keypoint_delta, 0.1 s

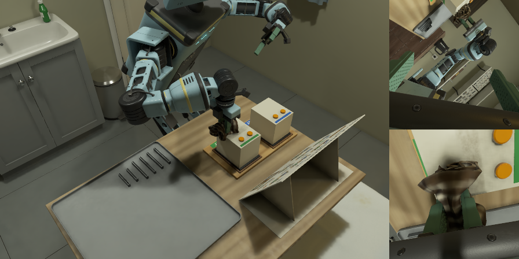R 77 869 906, 1 100 0, 63 0 -78, 19. L 275 774 1322, -52 20 -83, 38 -81 -44, 110. Base. Camera 1029, -3 69 72, 100 4 0

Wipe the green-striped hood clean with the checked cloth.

R533501522503500492492500505 L501500500 B500500500
